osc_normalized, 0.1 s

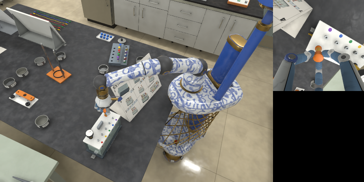R 680 76 1001, 1 -1 -100, 70 71 0, 21, tips 0 -19 146, 16 9 146, -15 10 146. Base. Camera 703 685 1924, -21 -59 -78, -96 29 4

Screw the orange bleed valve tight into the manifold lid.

[0.000, -0.002, -0.001, 0.003, -0.001, -0.351, 0.91, 0.000, 0.000, 0.000, 0.000, 0.000, 0.000, 0.000, 0.000, 0.000, 0.000, 0.000, 0.000]
